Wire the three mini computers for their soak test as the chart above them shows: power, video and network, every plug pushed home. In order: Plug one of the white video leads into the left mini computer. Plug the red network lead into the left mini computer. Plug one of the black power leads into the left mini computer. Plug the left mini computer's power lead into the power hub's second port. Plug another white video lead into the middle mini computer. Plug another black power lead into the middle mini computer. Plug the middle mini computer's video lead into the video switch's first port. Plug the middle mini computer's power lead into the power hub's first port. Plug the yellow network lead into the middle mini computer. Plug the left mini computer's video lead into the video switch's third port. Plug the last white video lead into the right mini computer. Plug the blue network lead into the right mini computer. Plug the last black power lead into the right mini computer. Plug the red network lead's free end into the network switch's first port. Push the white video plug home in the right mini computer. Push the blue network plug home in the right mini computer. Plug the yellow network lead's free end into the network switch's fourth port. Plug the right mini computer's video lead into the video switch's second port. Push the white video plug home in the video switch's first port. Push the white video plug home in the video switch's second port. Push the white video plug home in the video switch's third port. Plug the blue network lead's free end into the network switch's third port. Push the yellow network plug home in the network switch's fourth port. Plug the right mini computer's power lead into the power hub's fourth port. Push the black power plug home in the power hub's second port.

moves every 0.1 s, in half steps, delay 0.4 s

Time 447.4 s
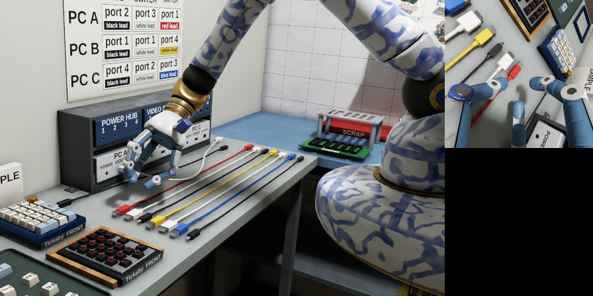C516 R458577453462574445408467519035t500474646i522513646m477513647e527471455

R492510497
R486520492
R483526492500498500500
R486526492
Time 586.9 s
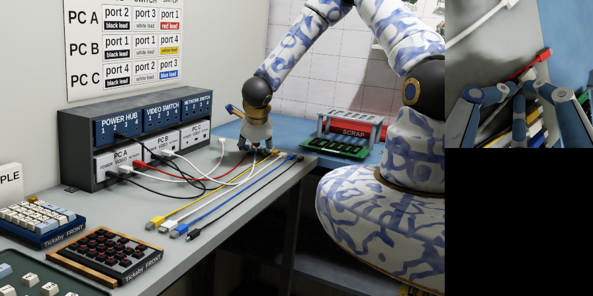C516 R525587551510575565591467525012t500487646i513507647m487508646e570476508

R520502497t500486503m493502501
R520504497t500492502m497501500e518498503
R518504499t500504499i495497498m506497498
Rt500511498i490494496m512494496
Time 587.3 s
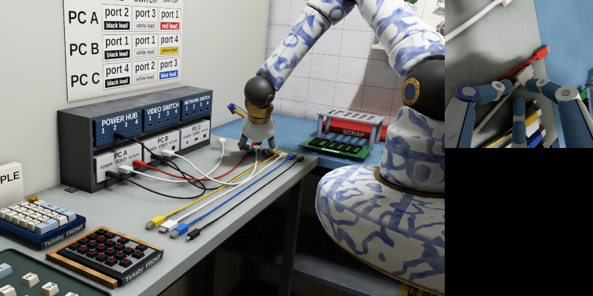C516 R527586552509575566591467524026t500480646i517510647m481511647e571475507

R506502502488500499500t500513497i488493495m514493495
R501492508472500501500t500508497i492495496
R500484513458502506500t500497502i508504503m495503503
R497486518451502508500
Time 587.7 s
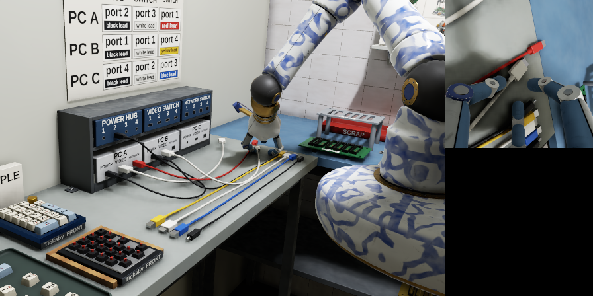C516 R531586551509575565591468524031t500474646i517510646m479511646e574474507

R494488521450500507500i510506504e558522526
R493492522450500507500e557546541
R493498522450500510500t500499500
R492502524450500510500
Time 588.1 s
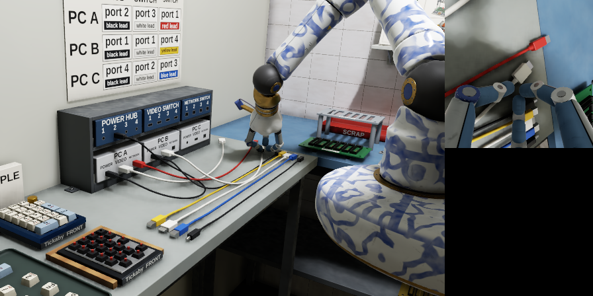C516 R531585552509585552592473529011t500484644i509505642m489506643e579472506

R493502520458500509500
R496502509476500505500
hold
hold
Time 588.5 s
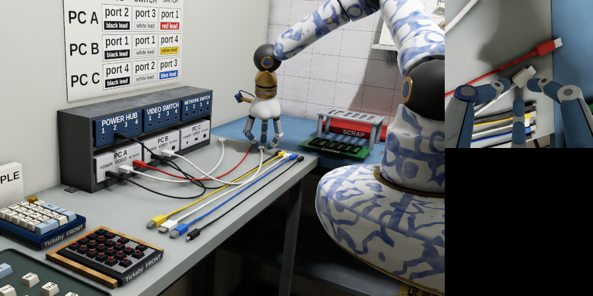C516 R530584556503599515593492536028t500478647i519511646m481511647e591483516

hold
R500500500514498498500
R501498498527494498500
R502496497532494497500
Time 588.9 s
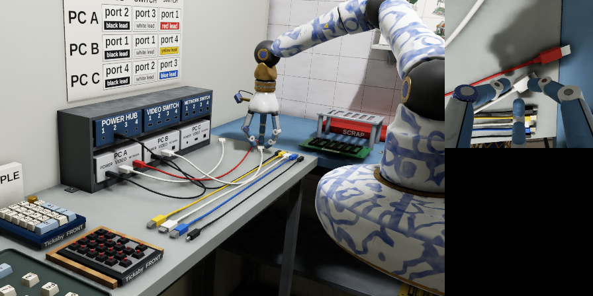C516 R529584558500600500593500536028t500478647i519511646m481511647e592489518

R502498497534494498500
R501498498534494498500
R501498496532494497500
R502498497532494497500
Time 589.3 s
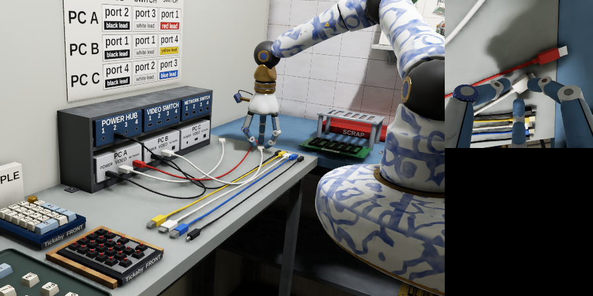C516 R529584558501599512592495539028t500478647i519511646m481511647e591482515

R501500498534494498500
R501500498534494498500
R500498497534494495500
R500498497534494495500
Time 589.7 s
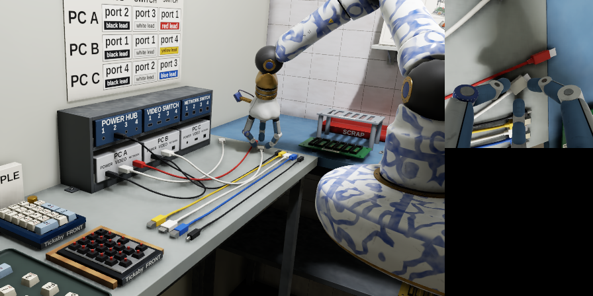C516 R529584558502595532591485539028t500478647i519511646m481511647e587476511

R500500497531494498500
R500504500520496500500
R500510500
R502512501
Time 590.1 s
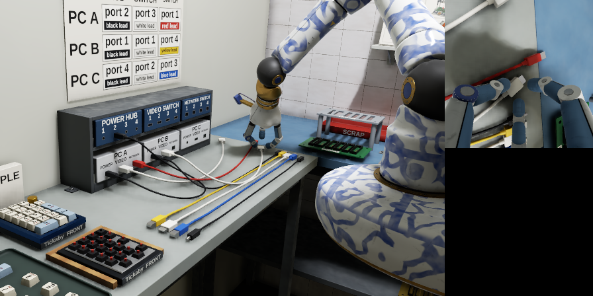C516 R529583558502583556588472538028t500478647i519511646m481511647e579470506

R499508502
R490504500
R483502500
R477502500
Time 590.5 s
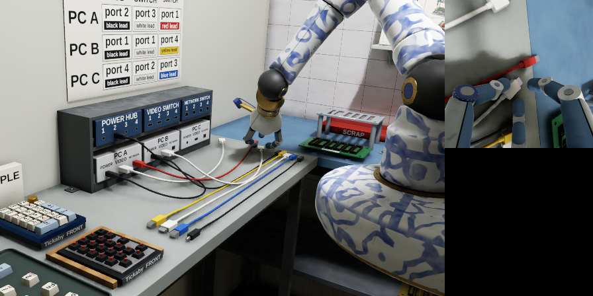C516 R529584558501576565587467537028t500478647i519511646m481511647e577472507

R479500502
hold
R496498499497500500500
R503494502480502500500e518494499
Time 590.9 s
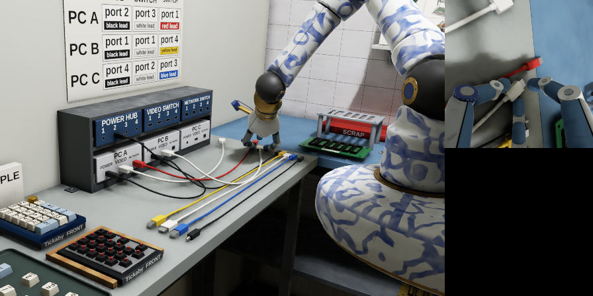C516 R528585558501576565587467537028t500478647i519511646m481511647e575473507

R504490505461502498500
R502488507452500501500
R501490506450500503500e550518523
R502494504449500501500
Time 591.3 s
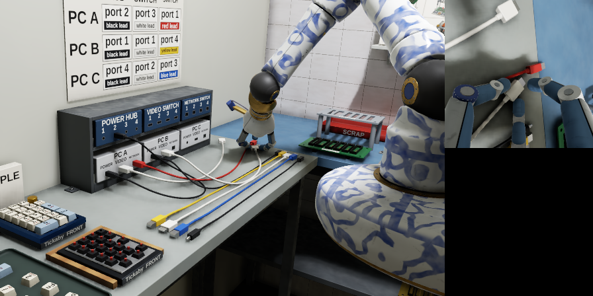C516 R525585558501577564587468537028t500478647i519511646m481511647e575473507

R503498502449500501500
R502502501448500503500
R502502501450500503500
R503502500469500501500
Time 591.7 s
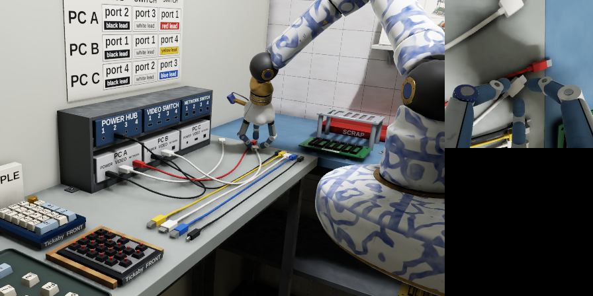C516 R525584559502593536588481545028t500478647i519511646m481511647e584476511

hold
hold
R502500501500500500500
hold
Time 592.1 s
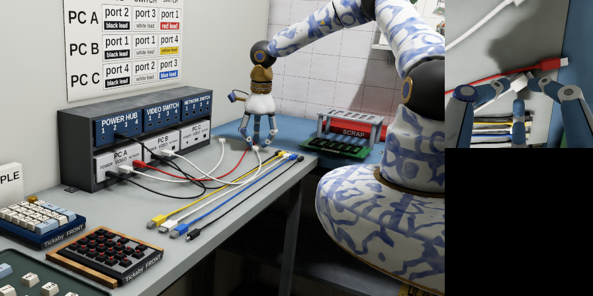C516 R526584558500600502588499548028t500478647i519511646m481511647e588488518

R499500502500498500500
R496504505500490500500
R497510508500482500500
R498514506500486500500
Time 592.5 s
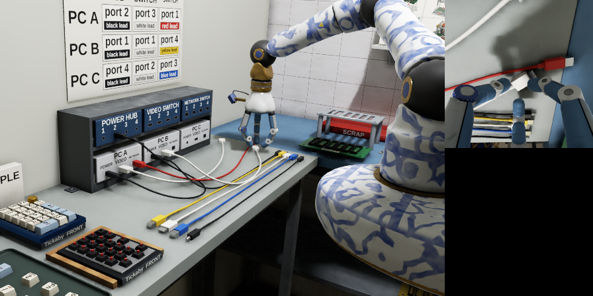C516 R526584558500600500587500548028t500478647i519511646m481511647e588488518

R499514502
R499512502
R500514500
R500514497
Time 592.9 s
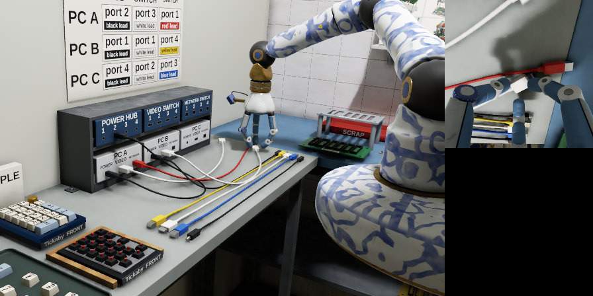C516 R526585559500600500584500554028t500478647i519511646m481511647e588490519

R501514496t500503500i502501501m503498500
R501514496t500505500i503501502m505497500
Rt500505500i503501502
Rt500500499i504501502m505497500
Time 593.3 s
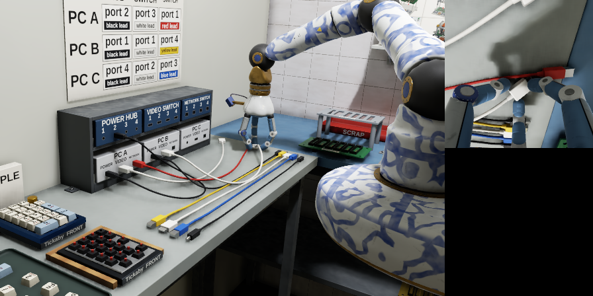C516 R525587560500600501583500556028t500478647i519511645m481511647e588491519

Rt500504498i501500501m504498498
Rt500505498i499499501m505497497
hold
hold
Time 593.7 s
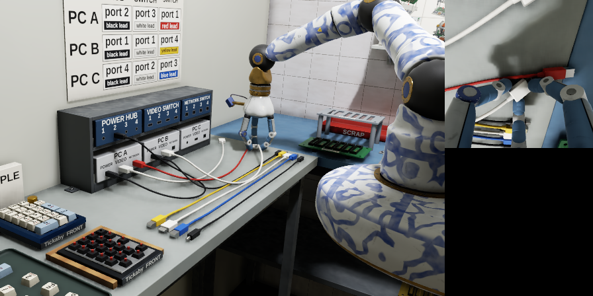C516 R525587560500600502583499556025t500480647i520512644m484509648e588491519

R500506497514500501500m504497498
R499500494532500501500
R500498493540500503500t500504499i500499501
R500496493542500501500
R500498493543500503500t500503499
R500498493543500503500e461454463
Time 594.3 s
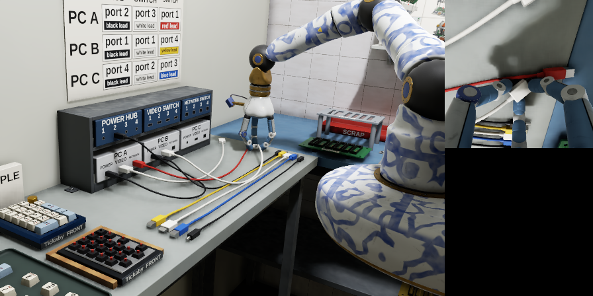C516 R525587560499600509583496556024t500481647i519512645m485509647e588486517

R502500491540498503500
R502500491540498503500
R500500493543500503500
R498500493545500504500
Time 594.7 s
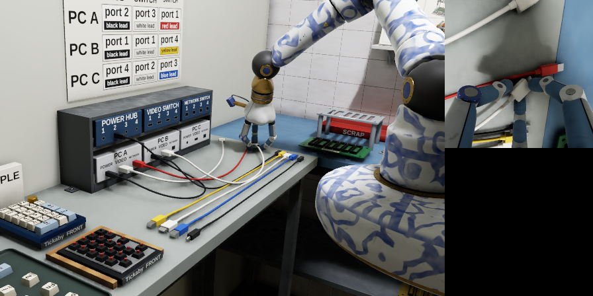C516 R525587559498594535583482553024t500482647i520512646m485511647e583476511

R498500493545500504500
R498502493545500504500e468544523
R499502494545500504500
R499502494540500503500
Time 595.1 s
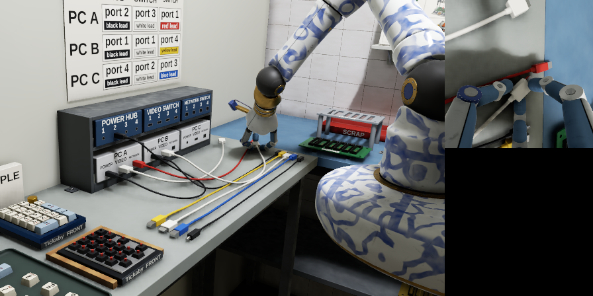C516 R526586558496577564583468545024t500482647i520511646m485511647e574473506

R498500496527500500500
hold
R502500501504502501500
hold
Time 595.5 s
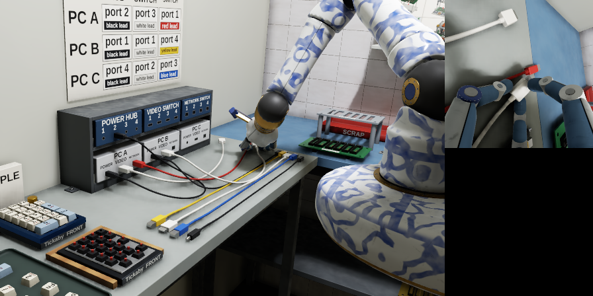C516 R526586557493554584584458534023t500482647i519511645m485511647e567482511

hold
R500498500t500504499i498499500m505495498
R500496500t500507497i494497498m509493496
R500496500t500510496i491495496m512491494
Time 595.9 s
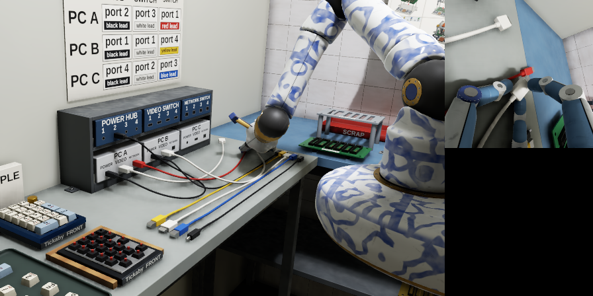C516 R525586557493547588585456530023t500482647i519511645m485511647e565484511

R502494501m511491493
R502492501t500511495i494497497m510490493
R500490500t500512495i495497498m513488492
R500490500t500514493i493496497m515486490
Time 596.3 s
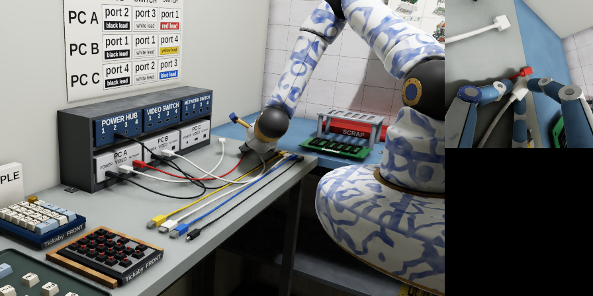C516 R525586557494547588585456530020t500482647i516510645m487511647e565484511

R500490500t500515492i493496496m516485489
Rt500515493
Ri494497497
Rm515484489
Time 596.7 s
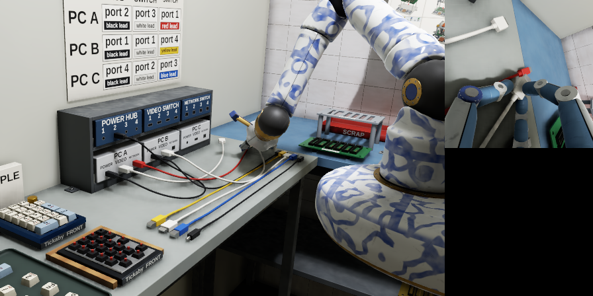C516 R525584557494547588585456529015t500483646i512507642m489512646e566482510

hold
R498494499500498500500
R496466495499492502500i496498498m515483488
R494434488497484500500
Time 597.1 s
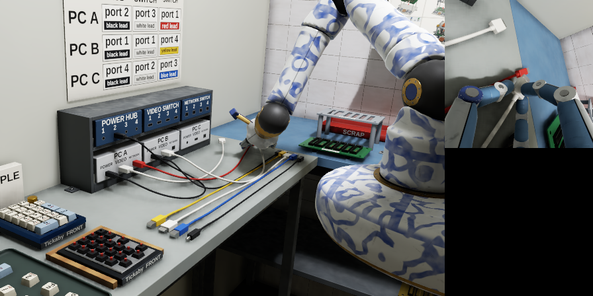C516 R525583557494547588585456529014t500484646i510506642m489512646e566481510

R486414469496476502500t500516492i494498498m516482488e545414447
R470412450495470504500t500515492i496499498m515482488e545412434
R455422433495468504500t500517491i493497497m517481486e530424430
R443438422496468502500t500519490i491496495m519479484e515438434
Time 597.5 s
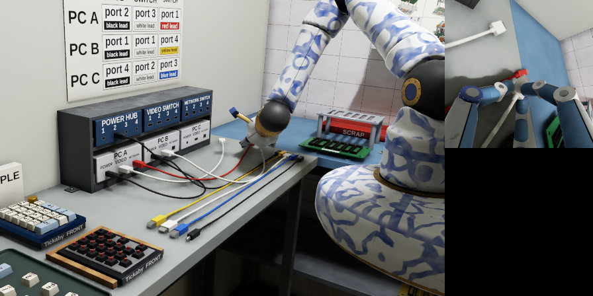C516 R525578557490547588584457533014t500484646i510506642m489512646e569474506

R437456415496472502500t500521489i489495494m521478482e501456446
R432470411493472502500
R427480410493472502500t499518490i493497496m519479484
R426488412494474501500t499519489i492496495m520478482
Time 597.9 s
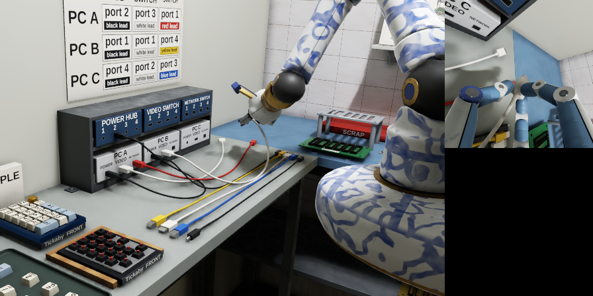C516 R517561545471550582576459551013t500484646i510506642m489512646e576459492

R425496411494474501500t499518490i493497497m518478484
R423502412494472501500t499515492i498500499m514480488e473506500
R423508417494470501500t499516492i497499499m516479487
R418514423494470501500t499518490i494498497m518478484
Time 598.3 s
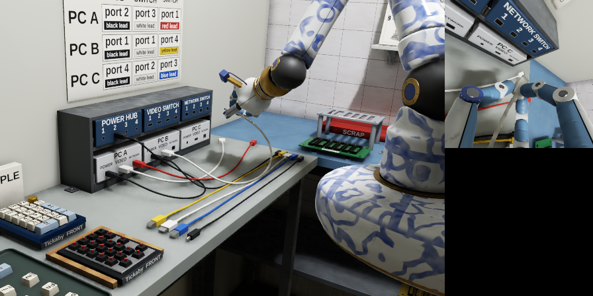C516 R505556529457552574566462565013t500484646i509506642m489512646e574454486

R412518434493468502500t499520489i492496496m520477482
R411522448492466501500t499521488i491496495m522476480
R423522472493470500500t499521488
R441518495496478499500t499521488i492496496m521476481e486532532
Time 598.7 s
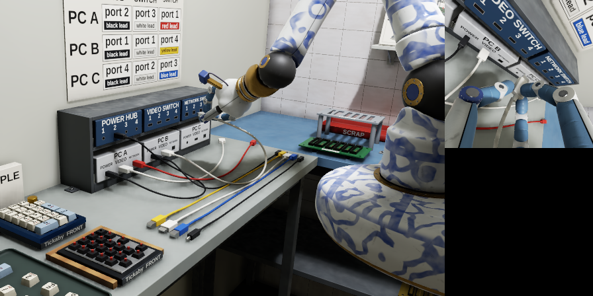C516 R488556510444554562552465578013t500484646i509506642m489512646e568455484

R466510505
hold
Rt499518490i496499498m518478484
R502500501t499515493i501501501m514480488
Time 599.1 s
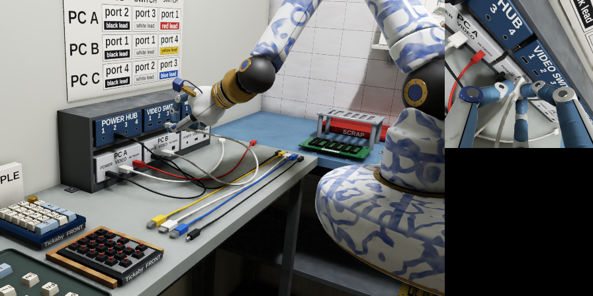C516 R470560498432557546534468589012t500484646i509506642m489511646e560461488

R502502501500498500500t499515492m515479487
Rt499516492i501502501m516479486
Rt499516491i500501500
hold
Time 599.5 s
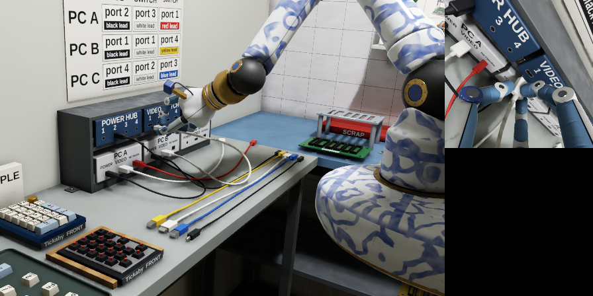C516 R466562499430557542530469590013t500484646i509506642m488511646e559464491

R500498500
R496498502
R494498505
R492500507500498500500
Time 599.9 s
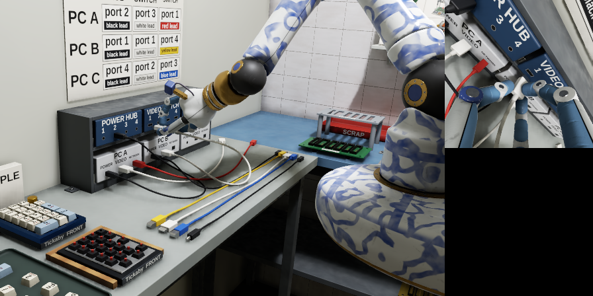C516 R466562499429557542529469591014t500484646i511507643m489511646e559464491

hold
hold
R500498500
Rt499516491m516478485
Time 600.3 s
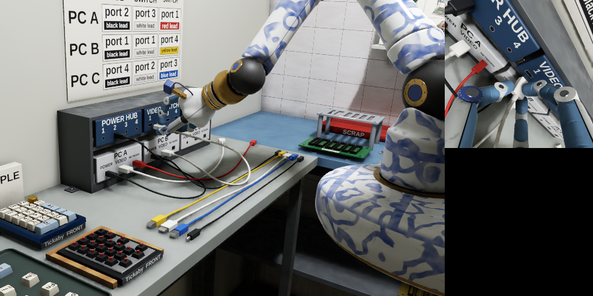C516 R465562500429557542529469591014t500484646i511507643m489511646e559464492

R497498500498502499500t499516491
R493498502496502495500t499516491
R490496503498502493500t499517491i500500501
R492498504498502496500t499517491
R491498506t499518491i498499500m517478485
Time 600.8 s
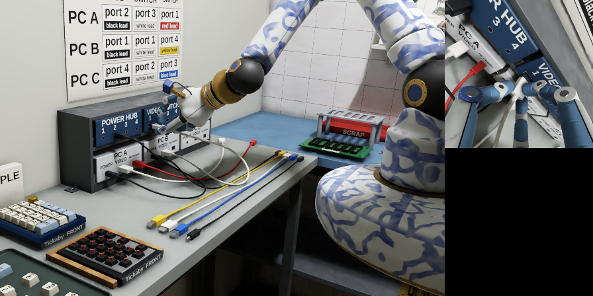C516 R465562500429557541528469591014t500484646i511507643m489511646e559464491

R491498508t499520490i495497497m519477483
R491498508t499521488i492495495m520476481
Rt499521489i492495495
Rt499521489
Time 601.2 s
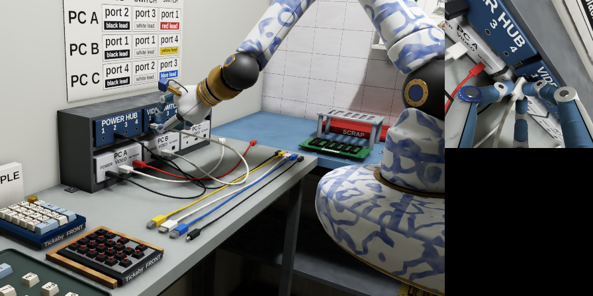C516 R463562500431560541528470591015t500484646i511508644m489511646e558463490

Rt499521488i493496496
Rt498521488
R492500507t498521489i494496497
Rt498521489
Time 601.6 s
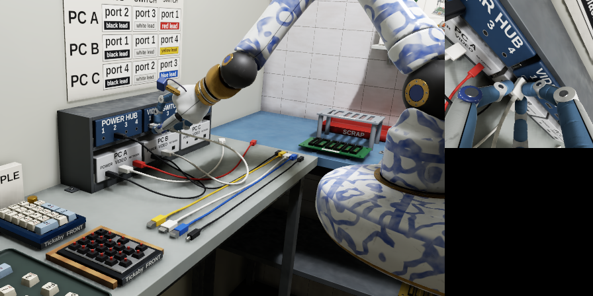C516 R463561501432560541528470591014t500483646i510507643m488510646e558463490

R491498508t498521488
R490496510t498521488i495496497
R489496512t498521488
R489498512t498522488
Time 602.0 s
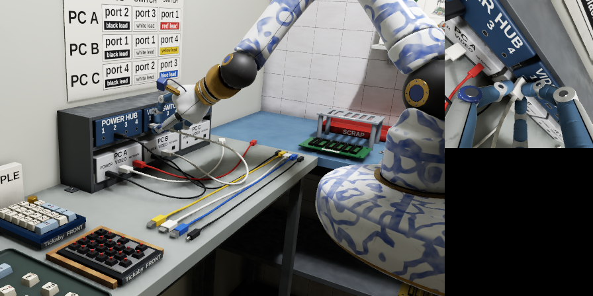C516 R463561501432560541528470591014t500483646i510507642m488510646e558463490

Rt498522489i496497498
R492500507t498522488
Rt498522488
Rt498522488
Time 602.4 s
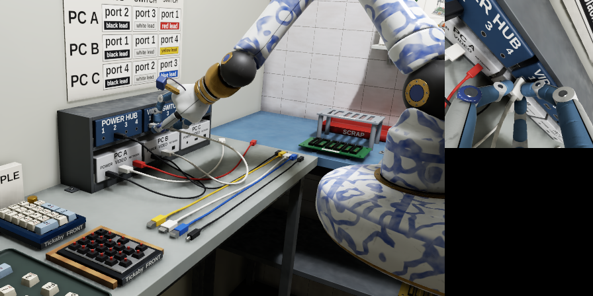C516 R462561502432560541528470591013t500483646i509505642m488510646e558463490

Rt498522488i497498499
R495500506t499512495i499499499m512489492
R499500504t500501500i499500500m501500500
R502498501t500499500i501501500m499500500
R503498500t500498500i501501500m498500500
R506500499t500499499i503501500m498500499
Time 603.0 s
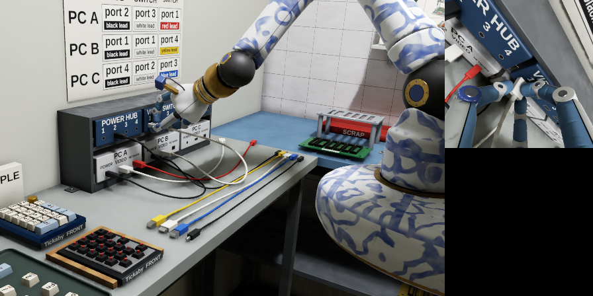C516 R462561502432560541528470591013t500483646i509505642m488510646e558463490

R508500496t500498499i503502500m498501499
R512498494t500497499m497501500
R515494494i501501500
R512494494i503502502m496501501
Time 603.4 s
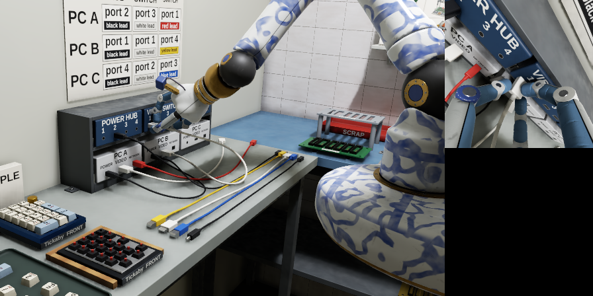C516 R463561502431560541529470591018t500479647i510506642m486511646e558463490

R507498498i505503503
Rt500500501i506503504m496500501
R500500500i505503503
Ri504502502
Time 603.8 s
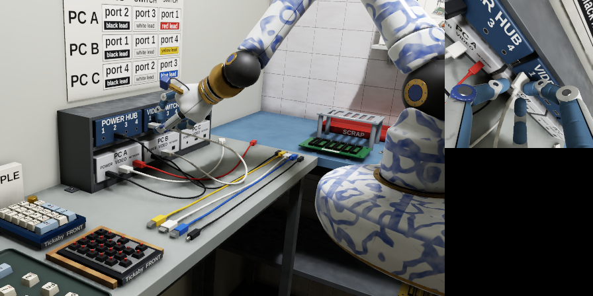C516 R465560500431560541528470591023t500477646i513508642m483512646e560461489

Rm499500500
R506498499t500501499i500499500m501499499
R530490497500510497500t500501500i499500500m501499500
R557480498499524494500t500501500
R580478513499540494500e522458451
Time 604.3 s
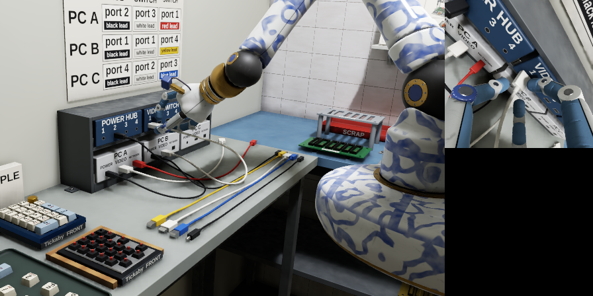C516 R465560500431560541529470591030t500477647i519511646m480512647e560461489

R596480535499552492500e525462451
R603486553497558490500e525468456
R601490562496556489500e524476468
R600496570494552491500
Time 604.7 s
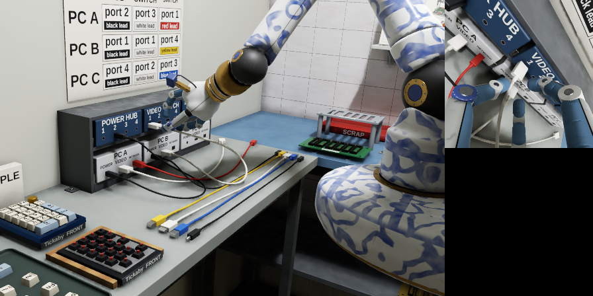C516 R471558500436561546535470589029t500477647i519511646m481511647e562457484

R598504576493552492500
R595512580495552494500
R593518580495552494500
R588530579493554492500e501522546
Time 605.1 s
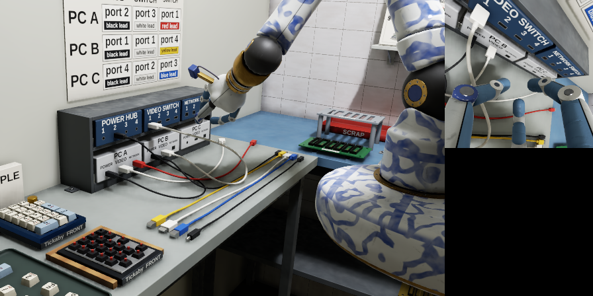C516 R492555510460565564563469571028t500478647i519511646m481511647e567451476

R582544577492556494500
R567562568491558496500
R551572551491558496500
R532570531492550497500
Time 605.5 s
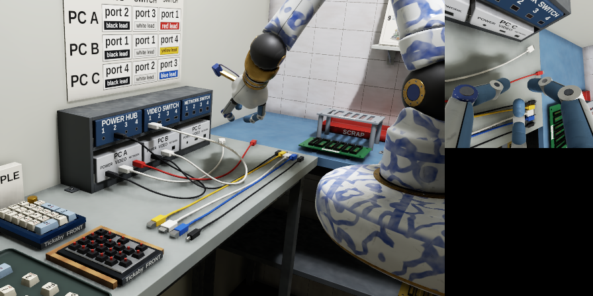C516 R512557526487569571583469546028t500478647i519511646m481511647e571450477

R515558514497536498500
R504534501498518499500
hold
R500502500500502500500
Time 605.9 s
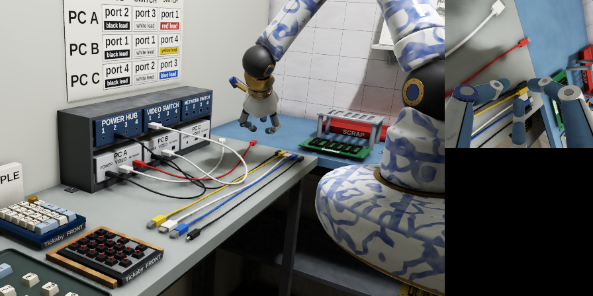C516 R529571541521575563594467507028t500478647i519511646m481511647e565463493

hold
hold
R514494498500504500500
R528490496500508500500
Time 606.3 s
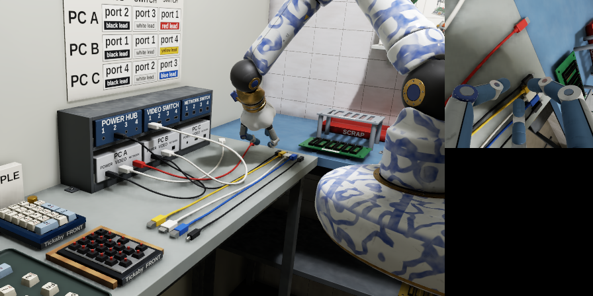C516 R530577542529575559594467497028t500478647i519511646m481511647e562467496

R533496503500508500500
R527504510500506500500
R516506509500504500500
hold
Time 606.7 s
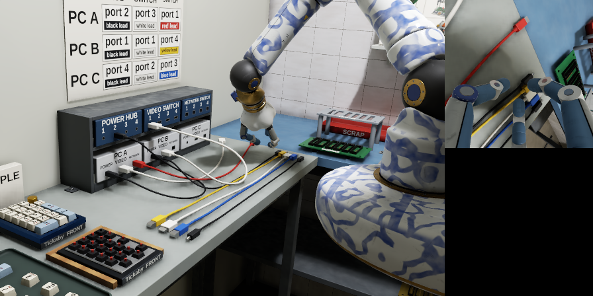C516 R531577541530575558594467494028t500478647i519511646m481511647e563466496

R500500500
R500500500
R502502501
R501510506e503510512
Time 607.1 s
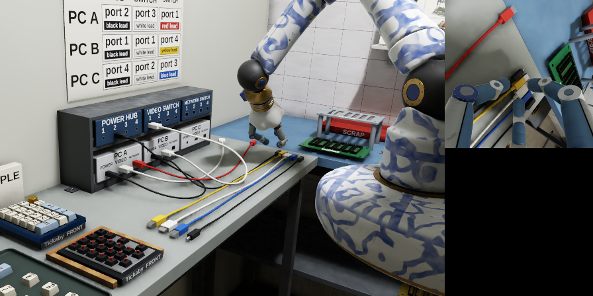C516 R536577543532575557594467491028t500478647i519511646m481511647e564466496

R500520510
R498526513
R499524512
R500524507
R502522504
